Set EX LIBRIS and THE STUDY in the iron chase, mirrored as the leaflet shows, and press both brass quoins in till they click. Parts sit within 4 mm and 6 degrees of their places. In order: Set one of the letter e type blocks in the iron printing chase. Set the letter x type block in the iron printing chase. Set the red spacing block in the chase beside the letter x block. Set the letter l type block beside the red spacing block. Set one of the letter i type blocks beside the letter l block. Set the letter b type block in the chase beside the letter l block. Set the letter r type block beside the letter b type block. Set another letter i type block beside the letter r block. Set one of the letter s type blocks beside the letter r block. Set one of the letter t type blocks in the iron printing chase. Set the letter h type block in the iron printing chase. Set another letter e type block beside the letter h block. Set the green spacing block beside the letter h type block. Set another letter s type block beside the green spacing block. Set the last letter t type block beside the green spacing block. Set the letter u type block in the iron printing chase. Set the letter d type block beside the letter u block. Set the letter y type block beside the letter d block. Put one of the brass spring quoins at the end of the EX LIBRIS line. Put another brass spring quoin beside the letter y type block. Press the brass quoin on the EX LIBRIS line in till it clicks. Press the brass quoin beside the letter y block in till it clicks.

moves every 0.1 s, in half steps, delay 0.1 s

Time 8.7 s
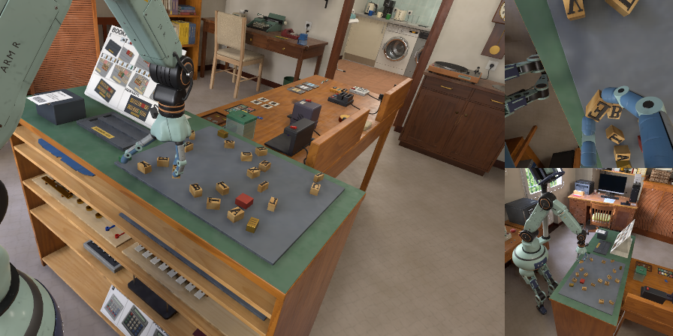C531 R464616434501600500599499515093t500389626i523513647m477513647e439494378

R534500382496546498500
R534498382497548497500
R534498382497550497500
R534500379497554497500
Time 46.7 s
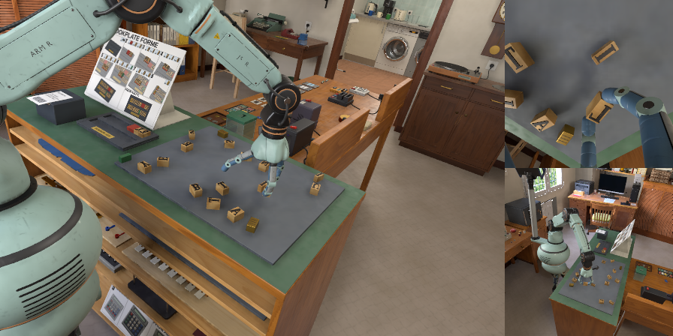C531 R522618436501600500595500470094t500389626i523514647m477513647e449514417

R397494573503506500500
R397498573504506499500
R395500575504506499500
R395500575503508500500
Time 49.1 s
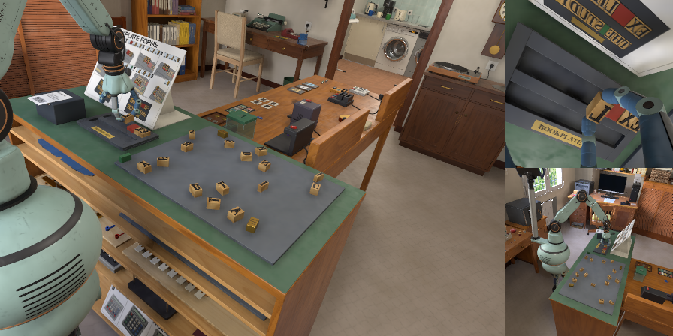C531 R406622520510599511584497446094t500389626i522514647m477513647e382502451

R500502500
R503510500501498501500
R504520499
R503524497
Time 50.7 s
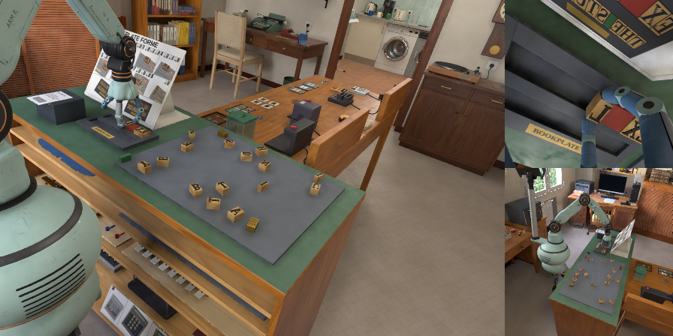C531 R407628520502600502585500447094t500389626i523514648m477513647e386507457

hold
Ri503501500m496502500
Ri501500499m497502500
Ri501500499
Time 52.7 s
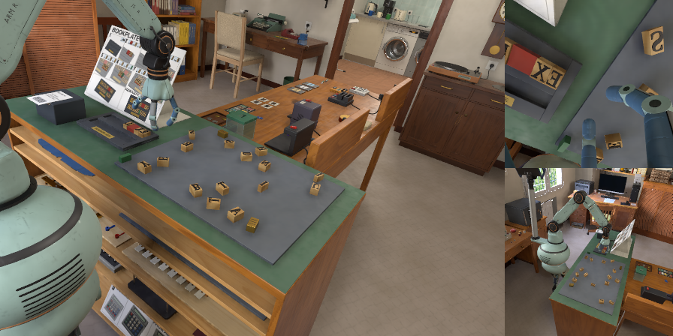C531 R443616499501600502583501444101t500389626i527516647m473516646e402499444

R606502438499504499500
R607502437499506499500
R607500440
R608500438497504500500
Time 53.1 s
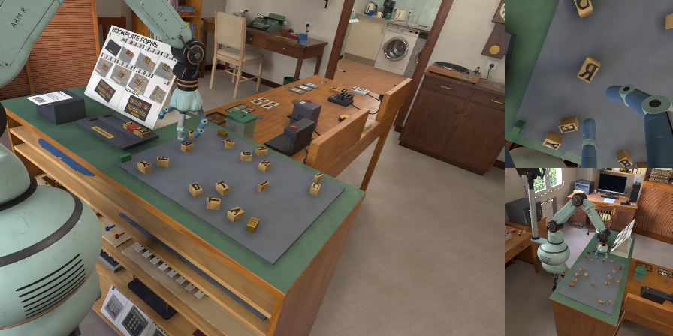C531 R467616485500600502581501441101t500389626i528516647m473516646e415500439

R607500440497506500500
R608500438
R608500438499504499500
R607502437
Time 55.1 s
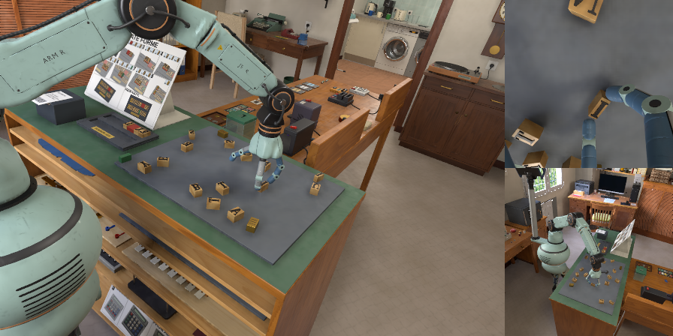C531 R523628452500600500577500436101t500389626i528516647m473516646e452524426

hold
hold
Ri497498500m503498501
hold
Ri497498500
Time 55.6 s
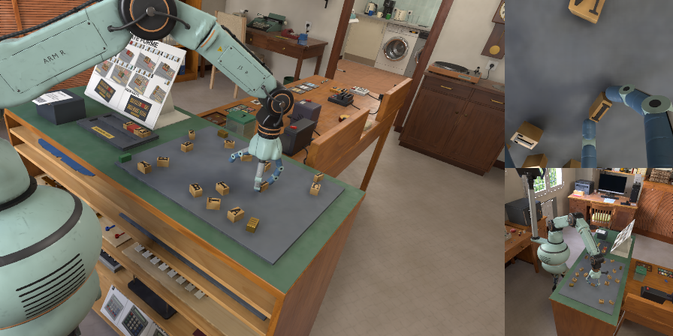C531 R523629453500600500577500436100t500389626i527516647m473516646e452524426

Ri496498500m504497500
hold
Ri496498500m504498499
Ri496498500m506498499
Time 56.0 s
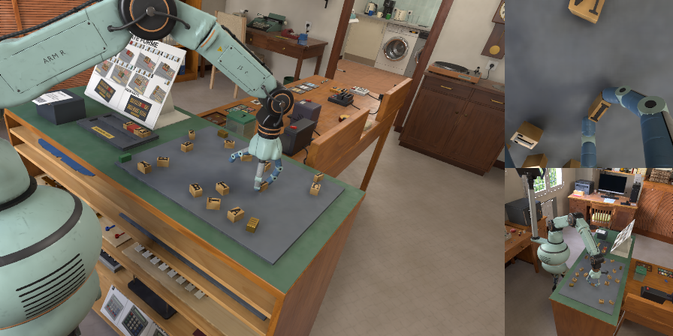C531 R523629453500600500577500436095t500389626i524514647m476513647e452524426

Ri495498499m507498498
Ri494497498m508499498
Ri493498498
Ri492499498m508500498
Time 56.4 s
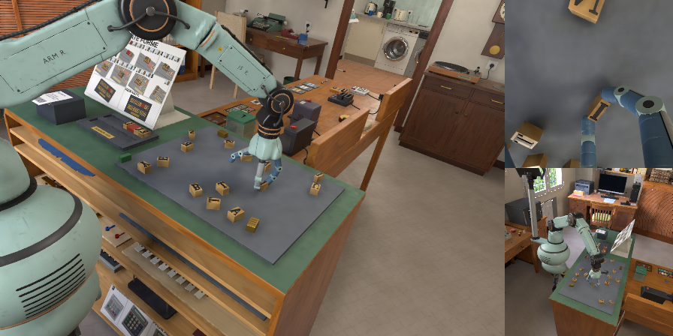C531 R523629453500600500577500436093t500389626i524512647m477512647e452524426

Ri492500498
R500498500
R500480500
R494460502
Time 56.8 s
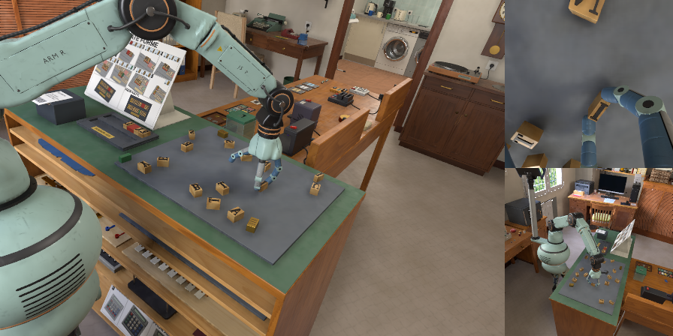C531 R523629453500600500577500436093t500389626i523512647m478513647e452524426

R468448518
R436448536
R411464553501498499500
R396484561503498500500
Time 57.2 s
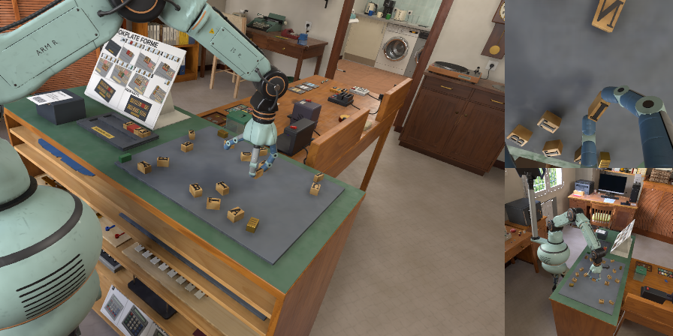C531 R516618457500600500577500436093t500389626i523512647m478513647e445515427

R389496564503498500500
R387500563504498499500
R387500563506498500500
R389498564506498500500
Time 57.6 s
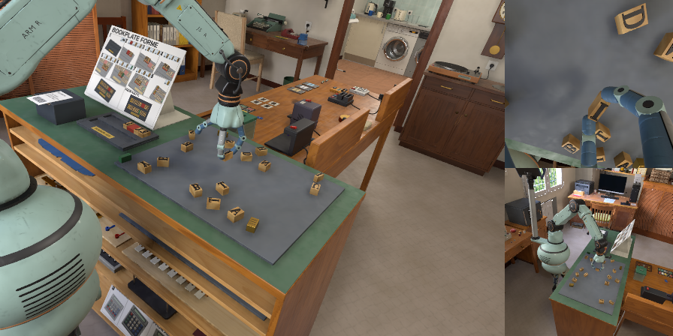C531 R495617469502600502578500437093t500389626i523512647m478513647e429505433

R389498564
R389500564504498499500
R389500564506496500500
R390500563506496500500
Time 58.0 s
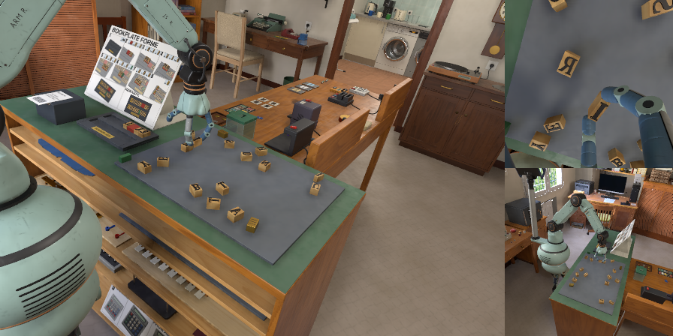C531 R467616485503600506579501438093t500389626i523512647m478513647e414499438

R390500563506496500500
R390498563
R389500564504498499500
R390500566504498499500
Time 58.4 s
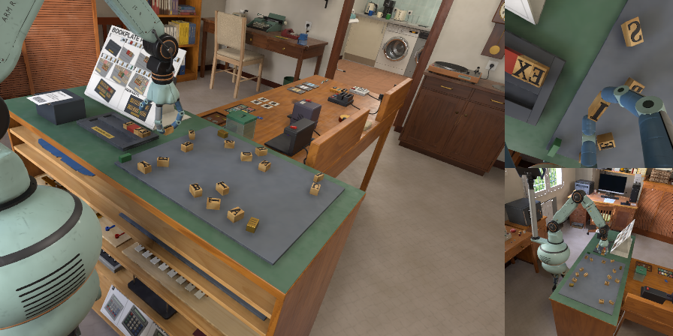C531 R446616497504600509580503440093t500389626i523512647m478513647e400497442

R389500564506498500500
R390500563506496500500
R394504562
R405512555
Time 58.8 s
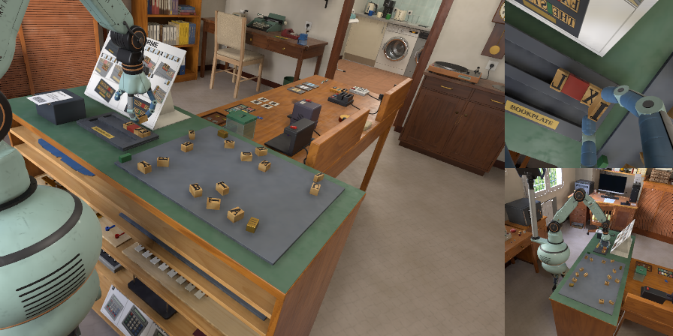C531 R418616513505599513581503442093t500389626i523512647m478513647e388497446

R437522537
R469528519
R490520506
R499506501503500500500
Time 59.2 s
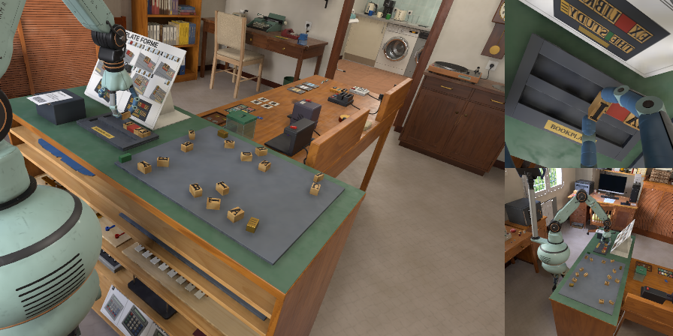C531 R403621522505599513582503442093t500389626i523512647m478513647e382501451

R501500499
hold
hold
R503510497500500503500
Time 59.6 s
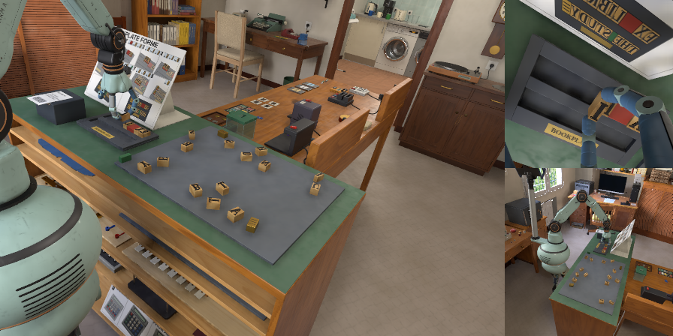C531 R403622522505599514582504442093t500389626i523512647m478513647e382502451

R504520496
R503524497
R500522500
R499514499
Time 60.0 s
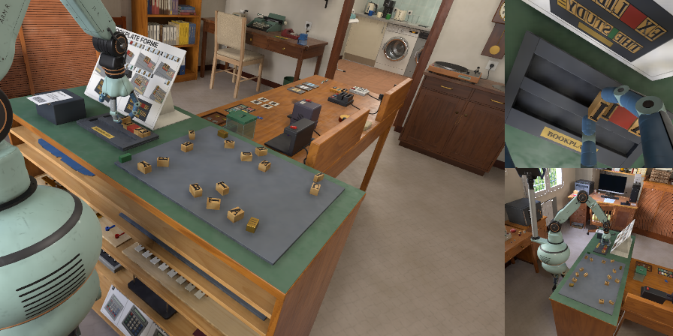C531 R404625522504599514582505442093t500389626i523512647m478513647e383503453

R497506497499500501500
R500504500493500507500
R505506503485500510500
R507506502485498510500
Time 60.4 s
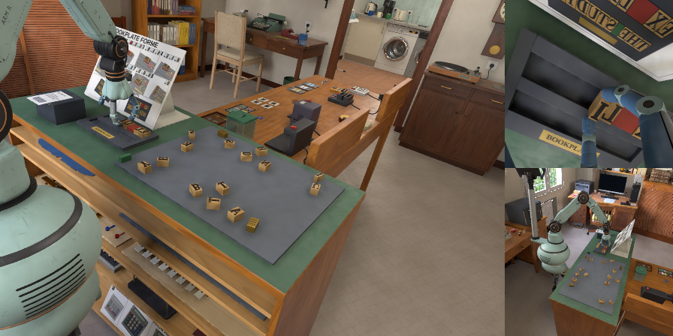C531 R403627521502599512581505442093t500389626i524513647m478513647e384505454

R504504502493500507500
R503502500497500503500
hold
hold
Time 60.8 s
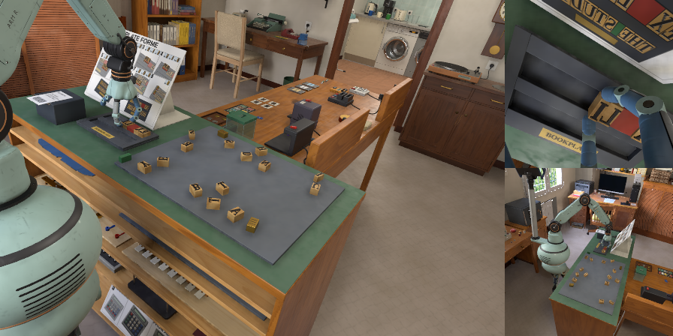C531 R404628522496600504581506442093t500389626i524513647m478513647e386508457

hold
hold
R501500499
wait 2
R501500499i504502500m496502500
Rm497502499
hold
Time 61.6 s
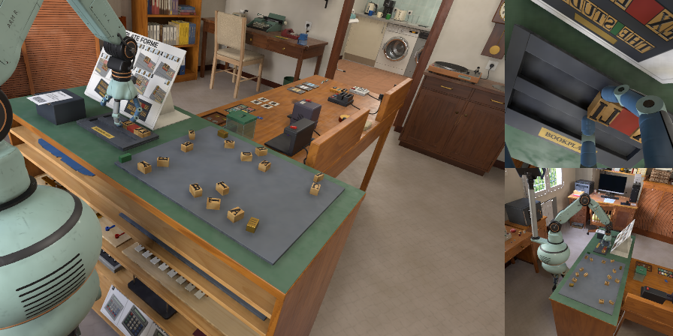C531 R404628521496600504581505442095t500389626i525513647m476513647e387508457

Ri502502500m496503500
Rm497502500
hold
Ri500501499
hold
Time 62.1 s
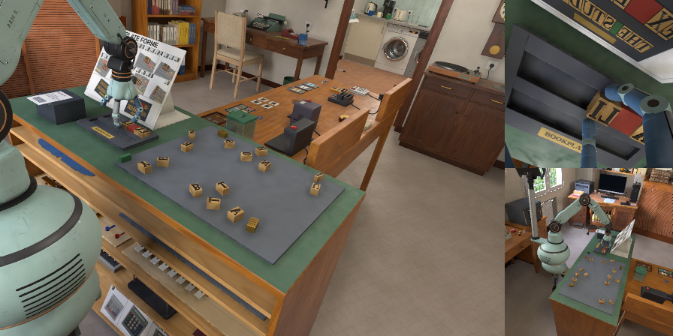C531 R404628521496600504581505442101t500389626i527515647m472516647e387508457

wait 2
R501480499
R506458495500502500500
R529448469499514499500
R554450441497526500500
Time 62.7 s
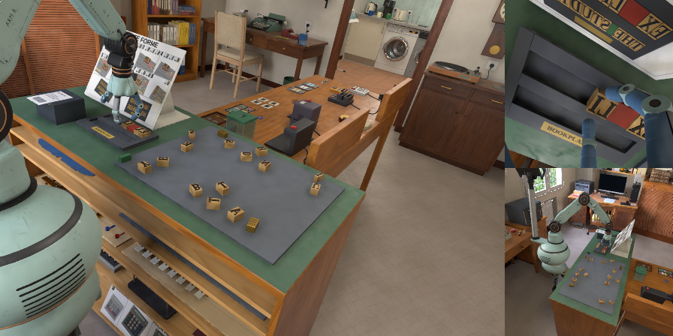C531 R405624521496600504581506442101t500389626i528516647m472516647e386505455

R575466419497542503500
R586486407497554503500
R589498405496564501500
R591500403494570500500
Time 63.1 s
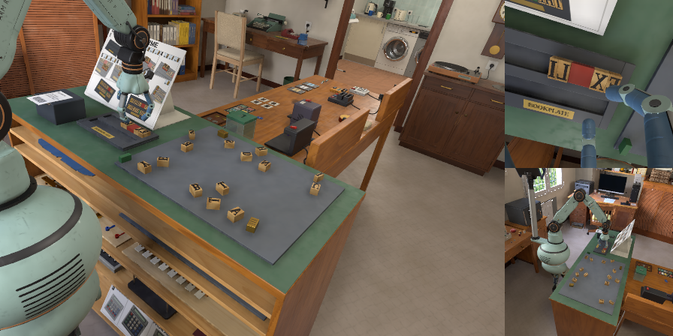C531 R418616507496600504564506424101t500389626i528516647m472516647e392497444

R591500403494576500500
R589502405494578500500
R591502403494580500500
R592500405496580498500
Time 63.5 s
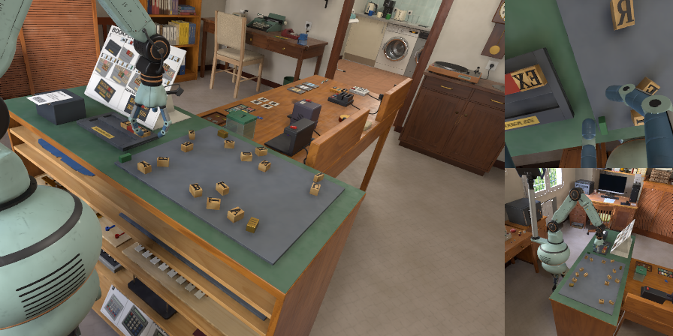C531 R440616483497600503508503400101t500389626i528516647m472516647e400493436

R592500405496578498500
R592502402496576498500
R591502403496570498500
R592502405496564498500
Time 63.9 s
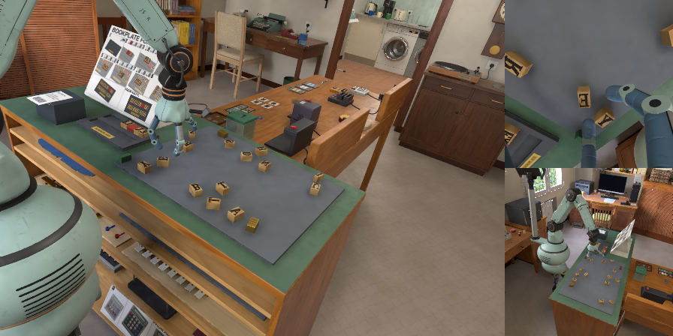C531 R458616465498600502456501410101t500389626i528516647m472516647e410492428

R589506407496556498500
R580512415497544497500
R556522439497526497500
R530528471
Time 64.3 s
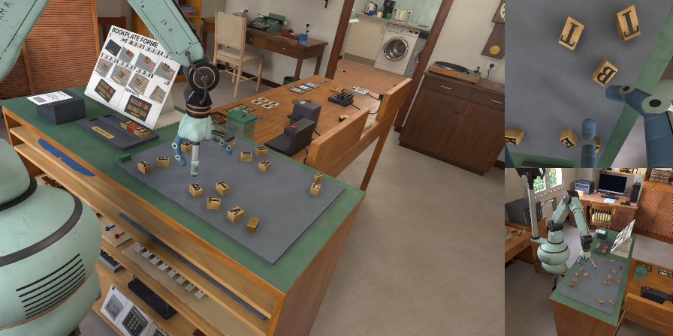C531 R477617444499600501421500439101t500389626i528516647m472516647e422494420

R512520489499502499500
hold
hold
hold
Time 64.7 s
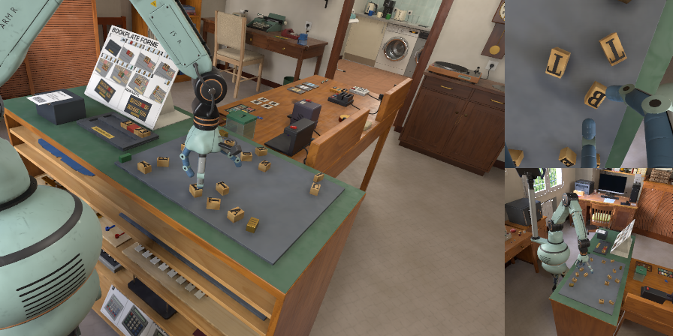C531 R483621437500600501416500445101t500389626i528516647m472516647e426496419

R503518503
R504534504
R503536503
R500526500
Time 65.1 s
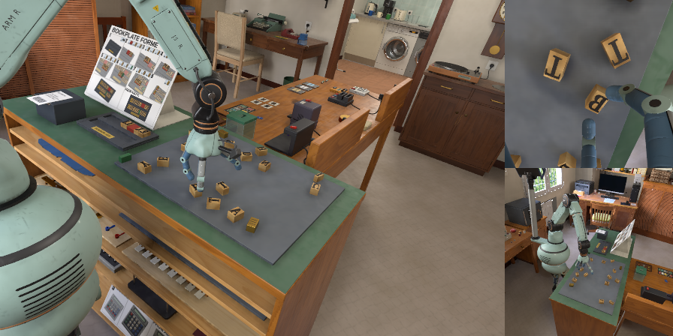C531 R484625438500600500416500445101t500389626i528516647m472516647e429498420

R500514500
hold
hold
hold
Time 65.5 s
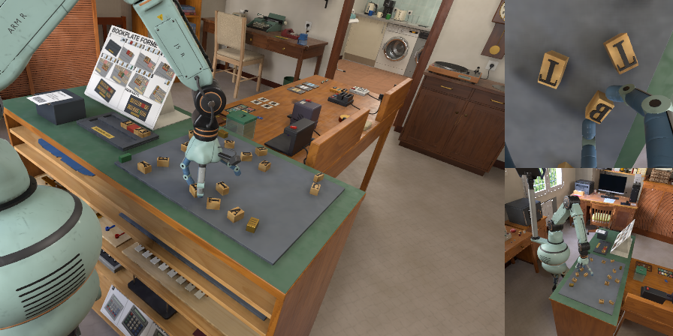C531 R484629438500600500416500445101t500389626i528516647m472516647e431500421

Ri497498501m503498501
hold
Ri496498500m504498500
Ri496498499m505498499
hold
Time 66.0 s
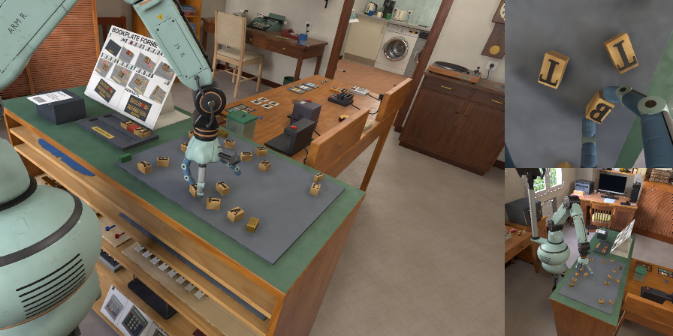C531 R484629438500600500416500445096t500389626i524514647m475514647e431499421

Ri496498499m504498499
Ri495498499m505498499
Rm506498499
Ri494500499
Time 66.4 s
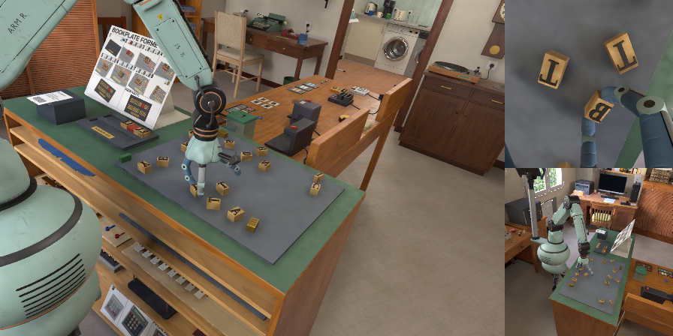C531 R484629438500600500416500445094t500389626i524513647m477513647e431499421

Ri493500499m507499498
Ri492501499m508500498
hold
R499498501
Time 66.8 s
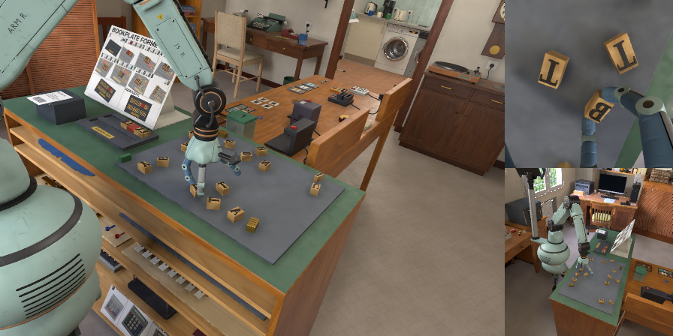C531 R484629438500600500416500445093t500389626i523513648m477513647e431499421

R499482501
R496462504500498500500
R476448524500490500500
R453448547500480500500
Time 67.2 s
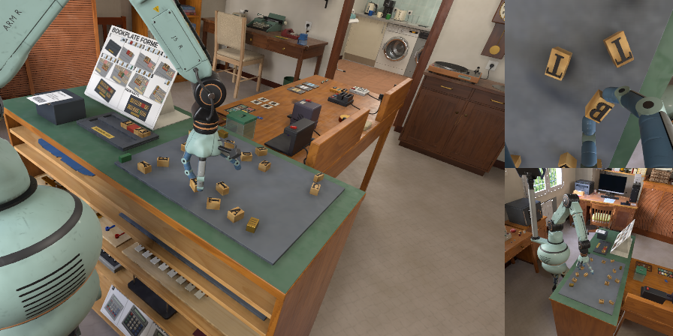C531 R483623439500600501417501444094t500389626i523514648m478513647e428497420

R432464568501466499500
R417482584501452499500
R413496588501444499500
R413500591503438497500
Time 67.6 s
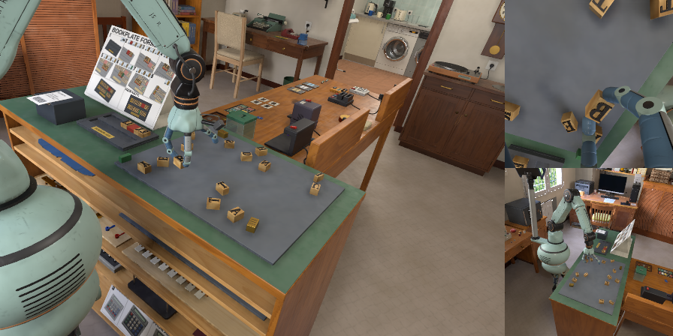C531 R467616455502600501437502422094t500389626i523514648m478513647e414492424

R414500590504434496500
R411500590503430497500
R411500590503426497500
R411500593503424495500
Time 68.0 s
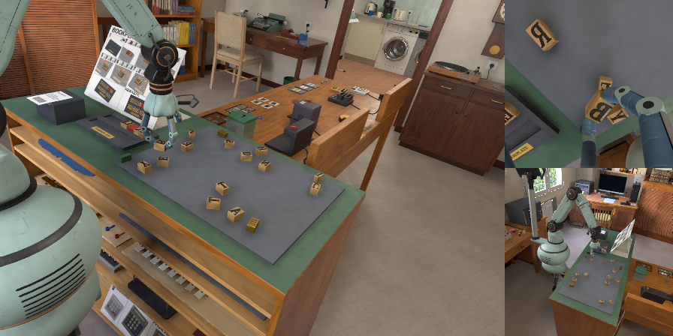C531 R450616472503600503477504403094t500389626i523514648m478513647e403491431

R413502591503426495500
R414502590503428495500
R413500591503430495500
R411500593500432494500
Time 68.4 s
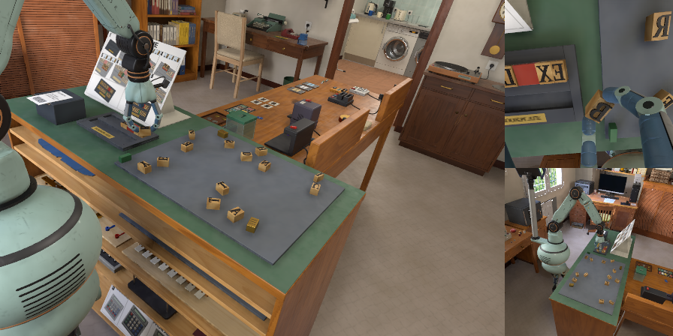C531 R431616492505600507533505406094t500389626i523514648m478513647e393492437

R413502591500438494500
R414504590502446496500
R419508586502454496500
R428514575502464496500
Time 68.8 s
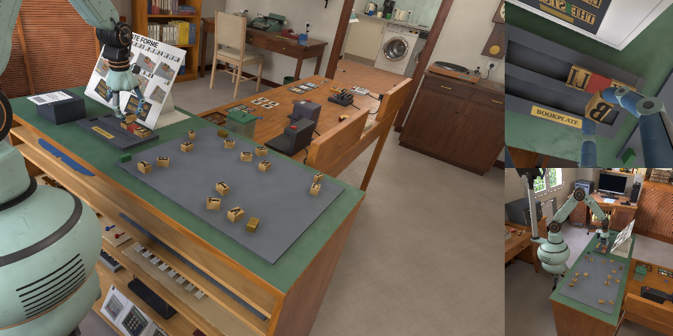C531 R409617515507599510575501434094t500389626i523514648m478513647e384497445

R452522551501480499500
R476528524
R494520508503498500500
R500506503
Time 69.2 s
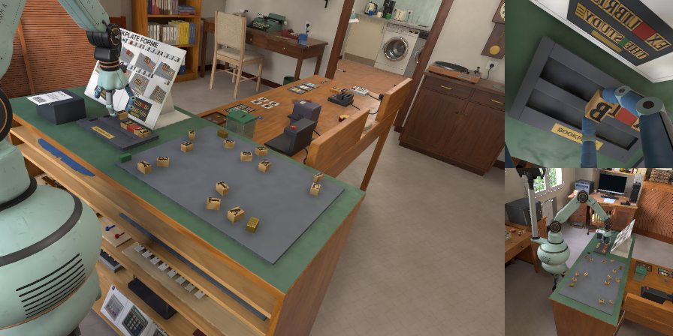C531 R400621524507599510583500444094t500389626i523514648m478513647e380503453

hold
hold
R500502500503498500500
R497506500
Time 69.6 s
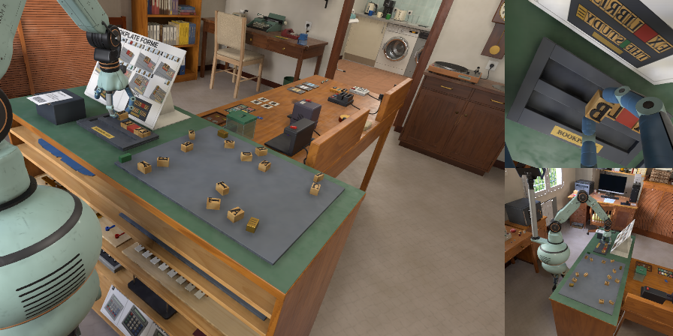C531 R400622524507599512584501445094t500389626i523514648m478513647e380503453

R497512500501498499500
R499518499
R500520500
R500518500
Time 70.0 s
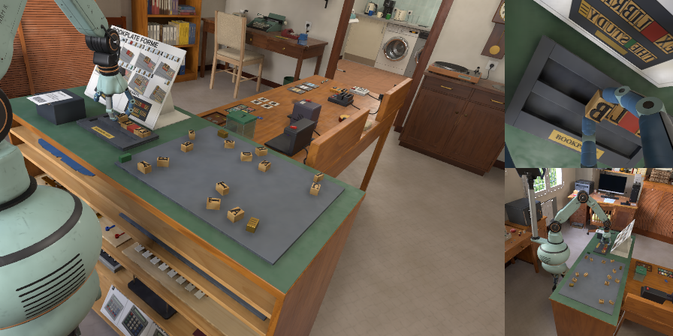C531 R399625524507599513584501446094t500389626i523514648m478513647e380504453

R499512499
R497506497499500501500
R501506499493500507500
R505506503484500512500
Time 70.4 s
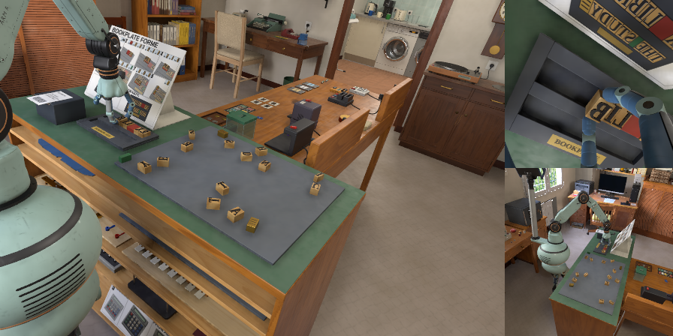C531 R399627524506599512584501446094t500389626i524514648m478513647e380505455

R505506503485500510500i493499498m501499499
R506504500493500507500
R504502499497500503500
Ri495500499
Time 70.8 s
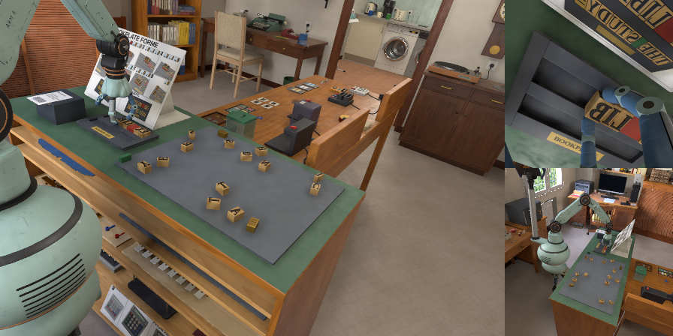C531 R400628524500600504584502446094t500389626i523514648m477512647e383509458

hold
hold
Ri504502500m497501499
Ri503502499
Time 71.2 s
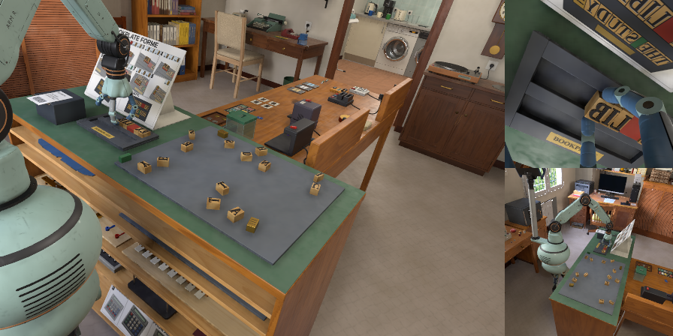C531 R400628524500600503584502446094t500389626i523514648m476512647e383509458

Rm497502499
Ri502501500m497502501
Rm498502501
Ri501500500
Rm500501500
hold
Ri501500499m500501500
hold
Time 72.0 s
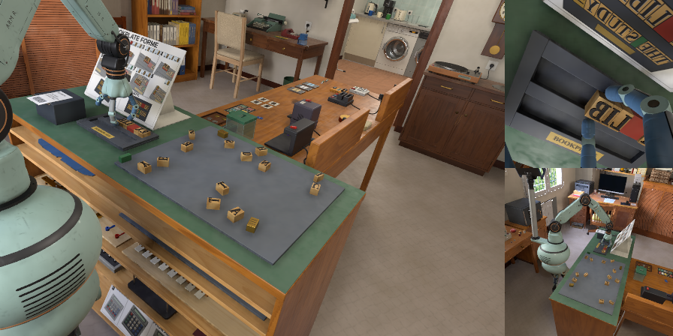C531 R400628524500600503584502446100t500389626i527516647m472515647e383509458

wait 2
R500480500
R506460498
R535450485
R565450471
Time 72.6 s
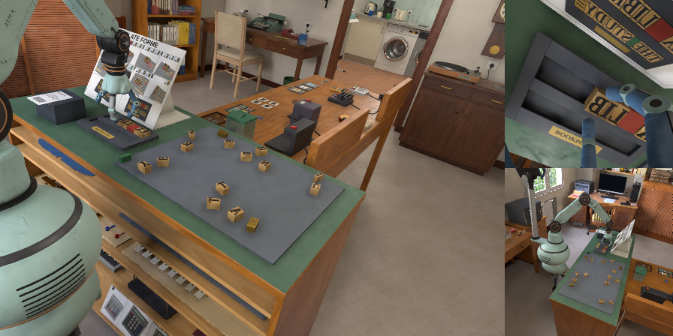C531 R401624524500600503584502446101t500389626i528516646m472516647e383507456

R594464459497504500500
R609486451
R616498447497504500500
R616500447497504500500
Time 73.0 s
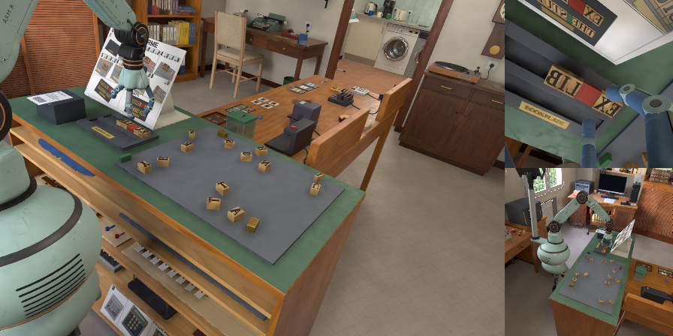C531 R417616517500600503583501445101t500389626i528516646m472516647e392502450

R616500447
R616502447499502499500
R611506450496504498500
R602512455
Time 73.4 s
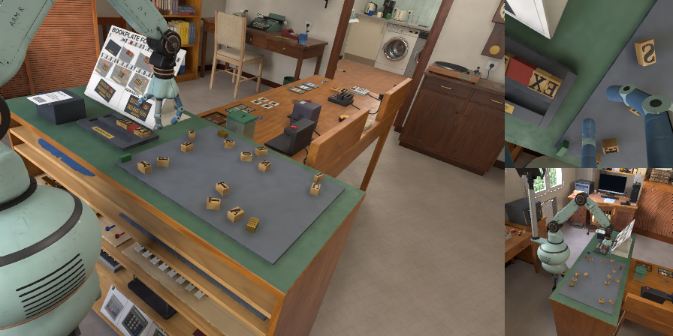C531 R446616503499600502582502443101t500389626i528516646m472516647e404502447

R570520470
R536526484
R512518495
hold
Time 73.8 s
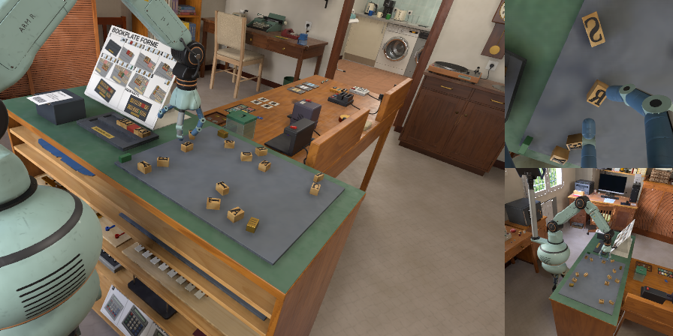C531 R462621496499600500581501442101t500389626i528516646m472516647e414506446

hold
hold
R500500500
hold
R499510501
